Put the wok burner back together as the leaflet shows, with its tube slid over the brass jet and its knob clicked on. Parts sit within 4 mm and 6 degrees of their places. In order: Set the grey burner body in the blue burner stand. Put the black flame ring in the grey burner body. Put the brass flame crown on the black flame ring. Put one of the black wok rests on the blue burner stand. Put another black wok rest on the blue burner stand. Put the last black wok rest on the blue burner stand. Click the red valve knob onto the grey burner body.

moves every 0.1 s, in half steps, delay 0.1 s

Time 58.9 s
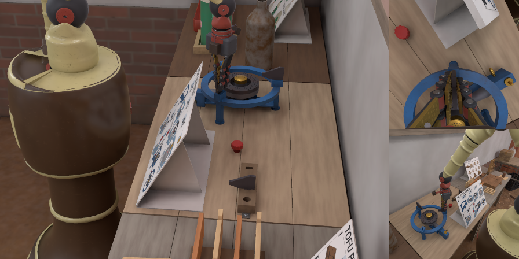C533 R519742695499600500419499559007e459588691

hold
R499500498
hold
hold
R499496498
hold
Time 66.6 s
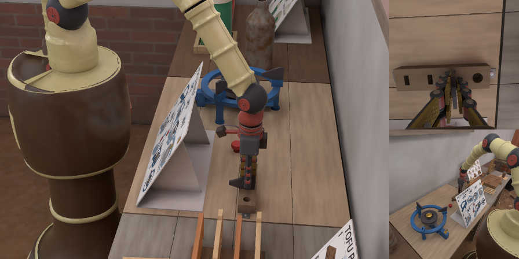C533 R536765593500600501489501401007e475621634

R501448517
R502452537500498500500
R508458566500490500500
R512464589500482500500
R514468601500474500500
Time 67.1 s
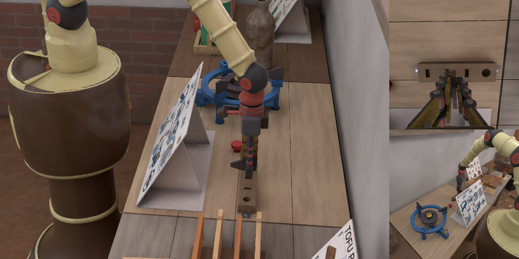C533 R538753606500600500496500400007e473610644

R515470602500466500500
R512474602501460502500
R512474602501456502500
R515474602503456500500
R515474602502456499500
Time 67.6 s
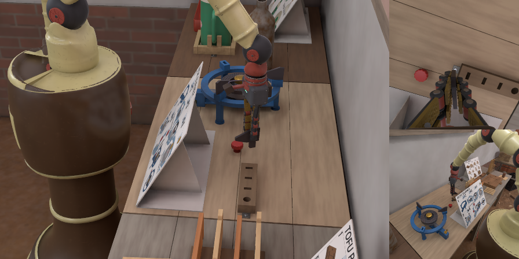C533 R542747631500600500529500404007e473604656

R513474603502456499500
R510472603502456499500
R509472602503456500500
R505474603501456502500
R502474602500456500500
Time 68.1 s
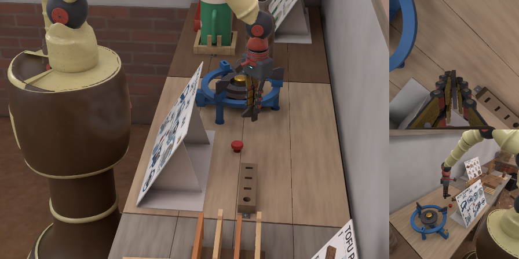C533 R545741659500600500566500425007e472598671

R496472605502456499500
R488472604503456500500
R484472602503456500500
R478474602503456500500
R474474600502456499500
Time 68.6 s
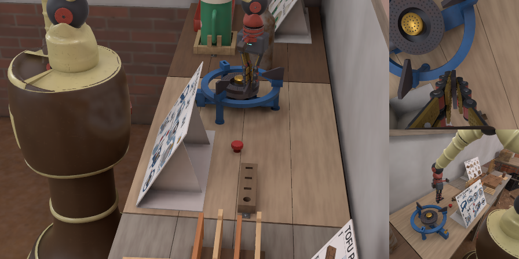C533 R543735688500600500591500459007e468593686

R471474600500456500500
R470474598501456502500
R470474598503456500500
R470474598503456500500
R471474597501456502500
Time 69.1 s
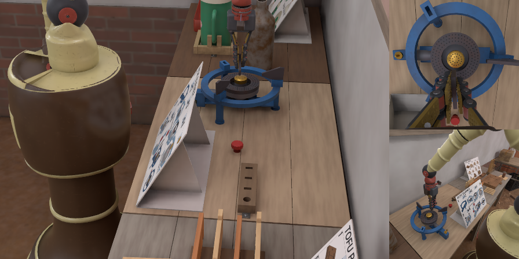C533 R535728718500600500600500504007e460587701

R471476597501458502500
R470484598503462500500
R471494597503466500500
R474514587503474500500
R478532570503484500500
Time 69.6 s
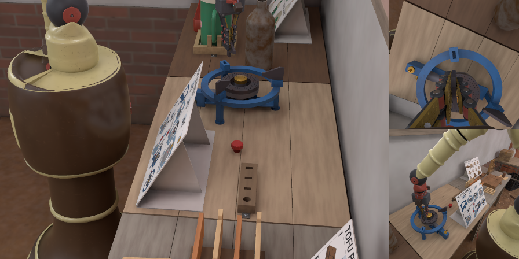C533 R527727745500600500593500537007e456587713

R486540540503492500500
R495534512
R499518498
hold
R497496497
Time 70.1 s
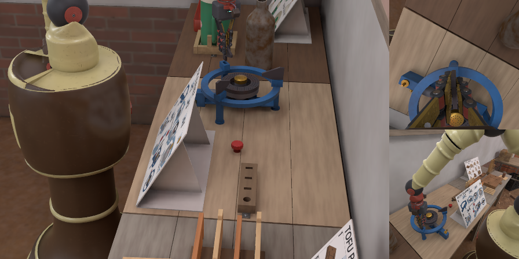C533 R526735751500600501591500540007e459591717

hold
hold
hold
R501496494
R501498494
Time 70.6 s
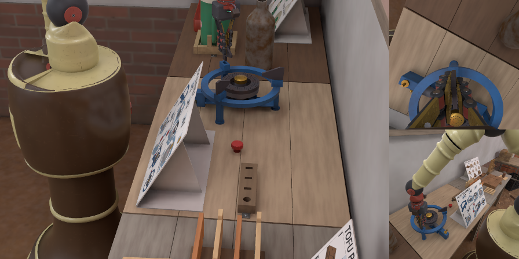C533 R526735751500600501591500540007e459591717

hold
R499496496
hold
hold
R497496497498500501500
R496498498496500501500
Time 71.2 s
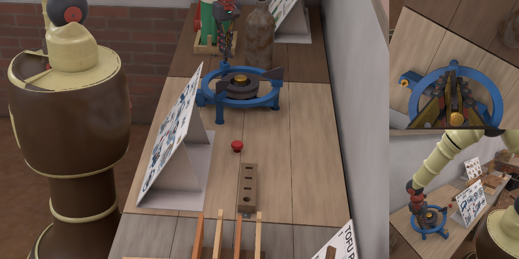C533 R526735750500600501592500540007e459591716

R497500500
R499504498498500501500
R497506497
R497506497
R497506497
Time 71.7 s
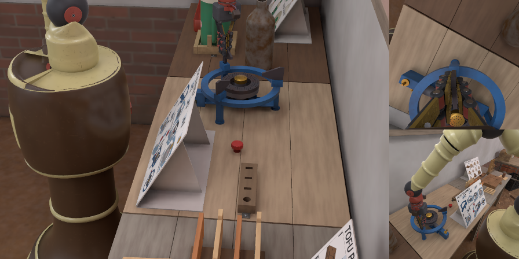C533 R526737750499600499591502540007e461593718

R497506497
R497508497
R497508497
R497508497
R497508497
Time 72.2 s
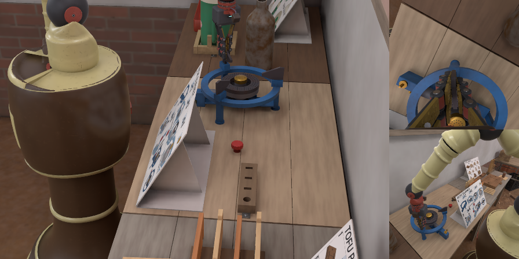C533 R525740750499600499591501540007e462594718

R497506497
R497506497
R497506497
hold
hold
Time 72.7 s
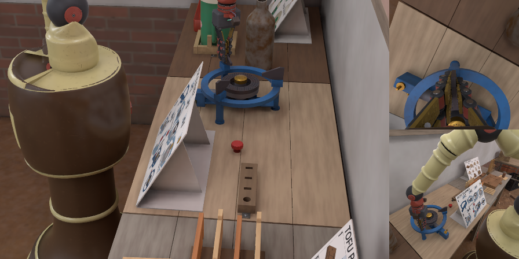C533 R525743750499600499591501540007e463596719

R497498497500500500515
hold
hold
hold
hold
hold
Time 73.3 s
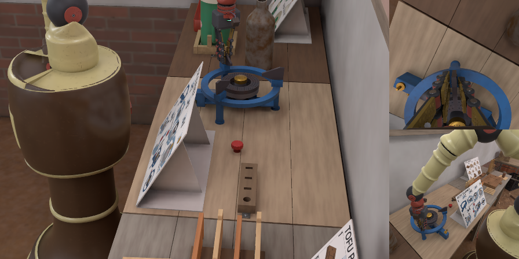C533 R525743750499600499591501540022e463596719

R500492497
R500474497
R499454496500500500532
R500432484
R499426464500504500500
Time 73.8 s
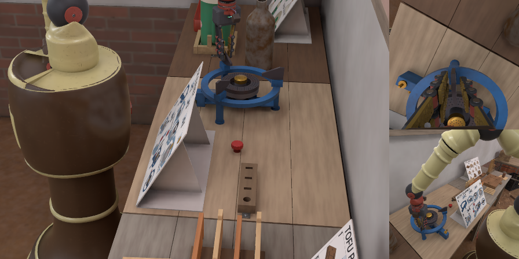C533 R525737750499600499591501540022e459591716

R503442432500514500500
R504470405500524500500
R507488393500534500500
R506496391498540501500
R506498391498544501500
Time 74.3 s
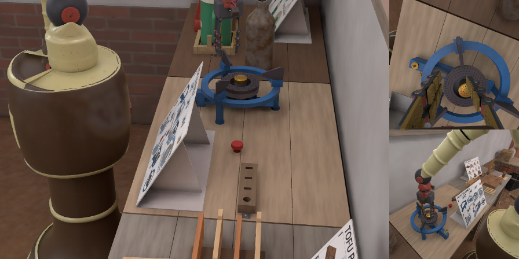C533 R527727728499600500598501520054e455585703

R504500392500544500500
R506498391499544498500
R506500391497544500500
R504502392497544500500
R506502391497544500500
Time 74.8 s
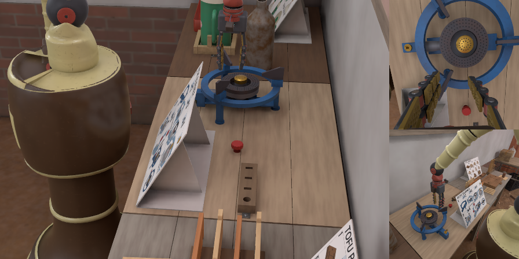C533 R529727698499600500598501479054e456584690

R506500391497544500500
R504502392497544500500
R504512395497544500500
R505526400497544500500
R505546410497544500500
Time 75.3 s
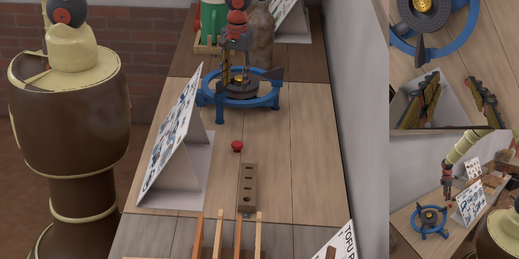C533 R530729672499600500583501445054e457585680

R503566422497544500500
R503584441496544498500
R501594457496540498500
R498596476499530498500
R498588488499520498500
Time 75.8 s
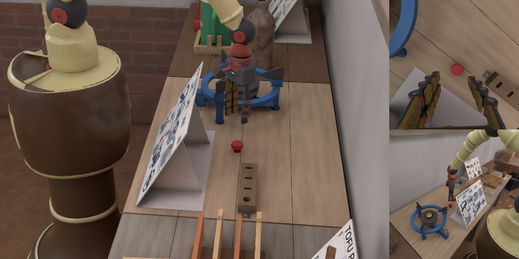C533 R532751652499600500552501415054e471601667

R497566497499512498500
R498542501
R498518501
hold
R497498503
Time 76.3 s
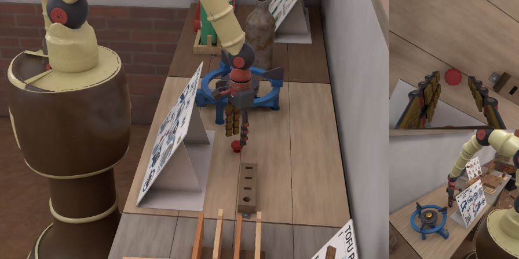C533 R532764651499600500546500411054e476608666

hold
hold
hold
R497496503
R497496505
hold
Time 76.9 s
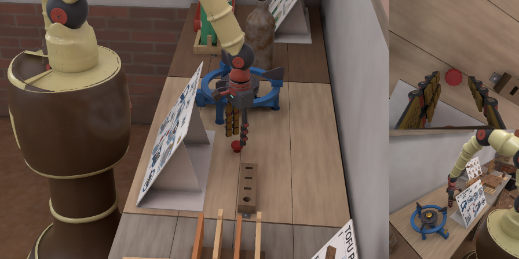C533 R532764651499600500546500411054e476608666

hold
R497500500
R497512500499500498500
R498524501499500498460
R497528503499500498460
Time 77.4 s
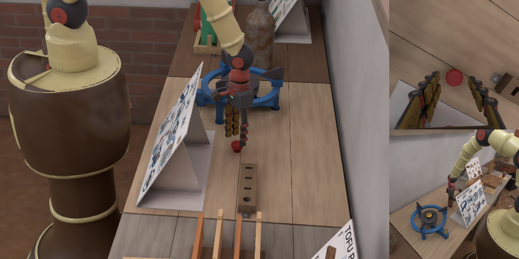C533 R532767651500600499546499411054e478610666

R498524501500500497460
R498512501
R498500501500500500460
R498494501500500500460
R498496501500500500461
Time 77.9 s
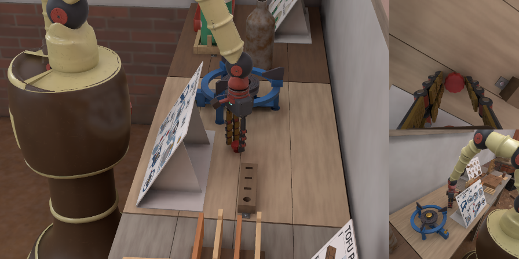C533 R532771651500600499546499411037e479612665

hold
hold
hold
hold
R498476501
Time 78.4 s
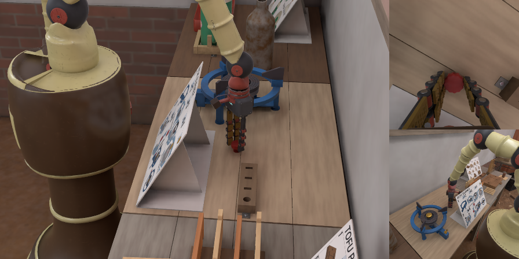C533 R532771651500600500546499411035e479612665

R498454501
R497428503
R495410507
R492398512
R488396517
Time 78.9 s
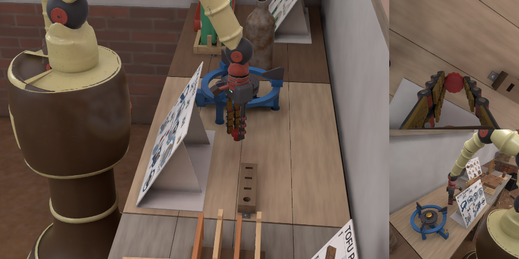C533 R532755652501600499546499411035e469599669

R486396527
R481400537
R474412553501502502500
R466424565501504502500
R459446579501510502500
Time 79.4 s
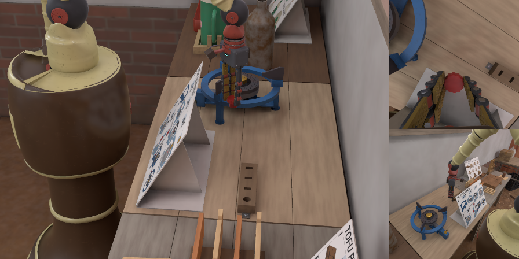C533 R528731660501600499545499411035e456586675

R455466590501518502500
R452484595501522502500
R449494595501522502500
R449500595501522502500
R450500593501522502500
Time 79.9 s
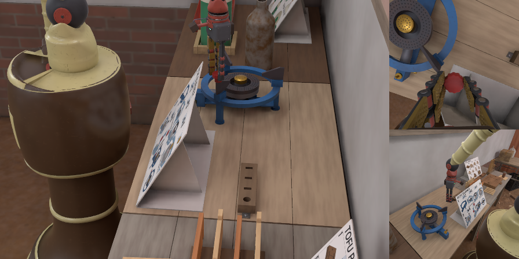C533 R516723684501600499530498405035e443578686

R450500593503524500500
R450502593503524500500
R450512593504522502500
R452524589503522503500
R456546578501524502500
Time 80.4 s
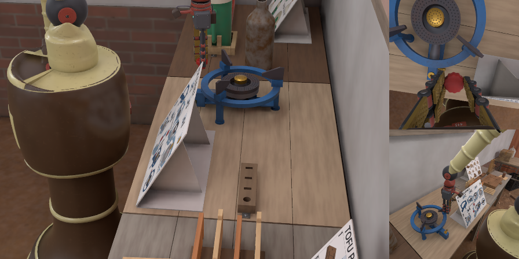C533 R501725712501600498507498400035e436576697

R463562568503522500500
R473576549503518500500
R482580528503514500500
R489566512503508500500
R494544502
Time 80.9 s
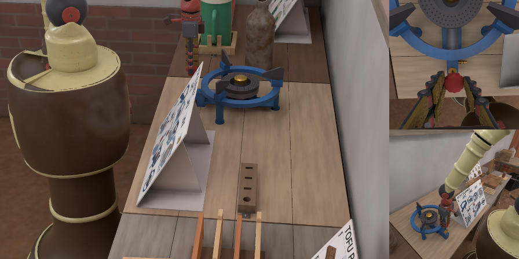C533 R494742726500600498491498400035e445584706

R496520498
R497504497
hold
hold
hold
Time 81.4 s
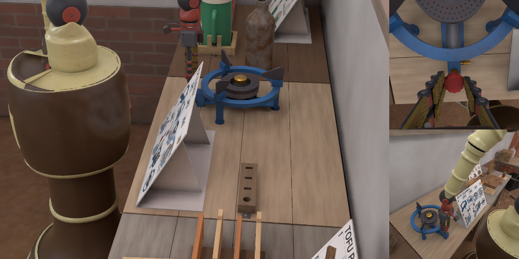C533 R494748726500600499489499401035e449587708

hold
R499498496
hold
R499498496
hold
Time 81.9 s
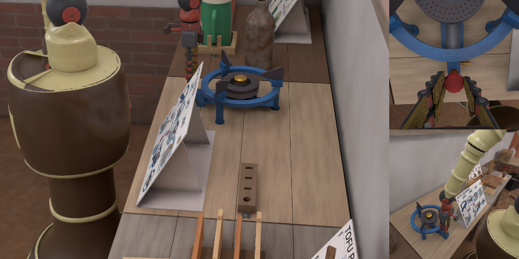C533 R494749726500600499489499401035e449587708

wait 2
R497498497502502499500
R497500497
R497504497503502500500
R497506497
R497508497
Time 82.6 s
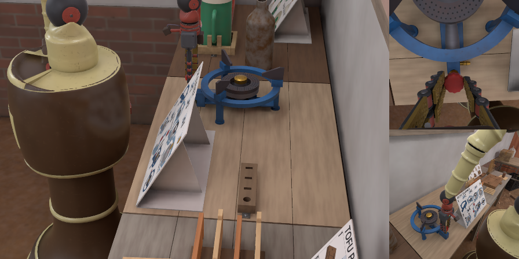C533 R494750726500600500488500401035e449588707

R499508498
R499508498
R499508498
R497508497
R499508498
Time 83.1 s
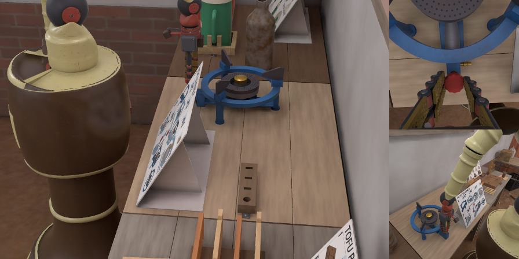C533 R494753726500600500488500401035e452590708

R499508498
hold
hold
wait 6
R499504498
R499510498
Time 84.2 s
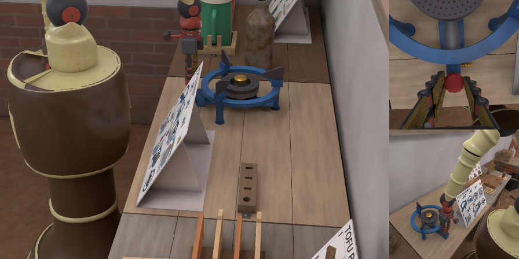C533 R494755726500600500488500401035e453591709

R499516498
R499520498
R499520498
hold
R497512497
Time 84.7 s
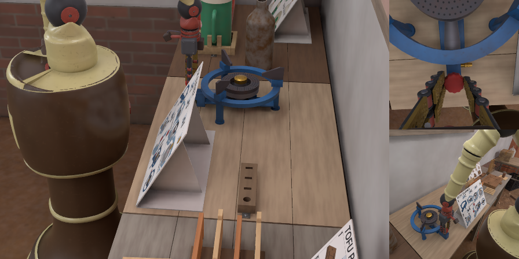C533 R494755726500600501488501401035e454592709

R497506497
R497500497
R497494497
R497492497
hold
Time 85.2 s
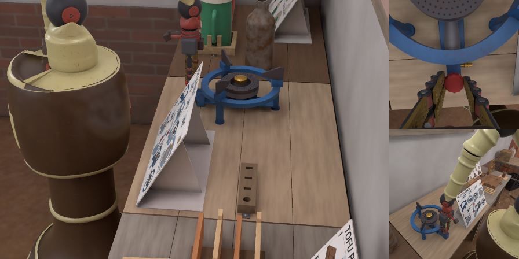C533 R494755726500600501488501401035e453591708

hold
R497496497
hold
hold
hold
R499496498
hold
hold
hold
R499496498500500500517
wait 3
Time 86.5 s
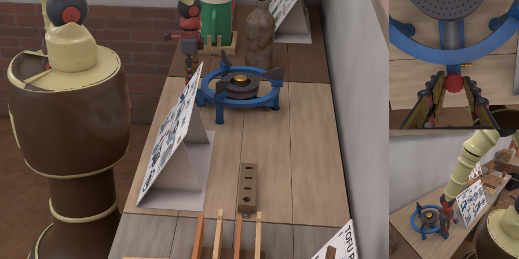C533 R494755726500600501488501401035e453591709

hold
hold
hold
hold
R499494496
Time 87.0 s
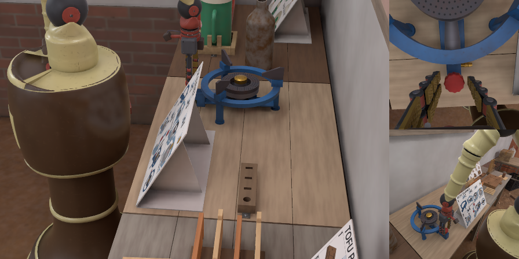C533 R494755726500600501488501401052e453591709

R497476497
R499454498
R499430498
R499416498
R499412498
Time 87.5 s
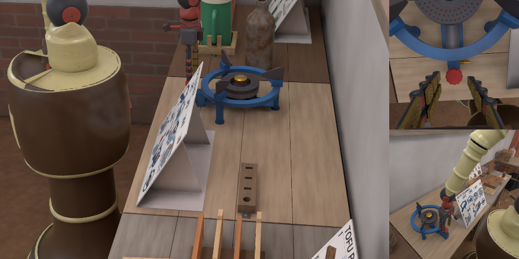C533 R494744726501600501488501401052e447585706

R499418498
R500436497
R500458497
R499480498
hold
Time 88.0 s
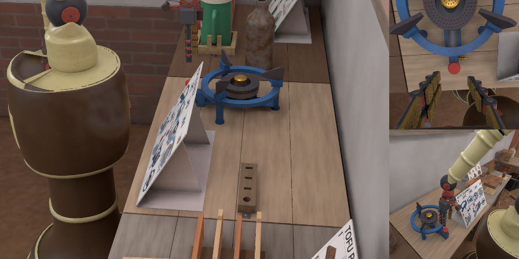C533 R494727726500600501488501401052e434576701

hold
hold
R497496497
hold
hold
hold
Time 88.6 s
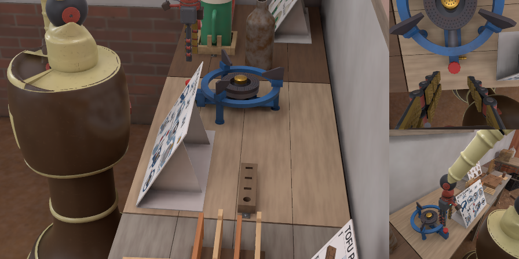C533 R494727726500600500488500401052e434576701

hold
hold
hold
hold
hold
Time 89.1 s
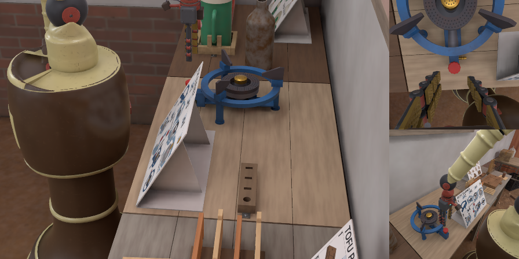C533 R494727726500600500488500401052e434576701

done
